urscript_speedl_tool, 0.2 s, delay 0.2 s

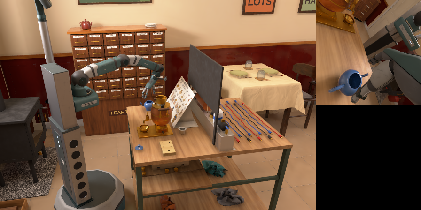R -78 834 1941, -8 99 10, -69 1 -72, 96, tips 15 -11 123, 21 102 125, 4 105 125. Base. Camera 974, 0 43 90, 100 1 0

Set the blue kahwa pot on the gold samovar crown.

speedl(in_tool([-0.003, -0.003, 0.041, 0.00, 0.00, 0.00]), a=5)
rq_move(0)
set_thumb([0.000, 0.000, 0.000])
set_index([0.000, 0.000, 0.000])
set_middle([0.000, 0.000, 0.000])
set_base([0.000, 0.000, 0.00])
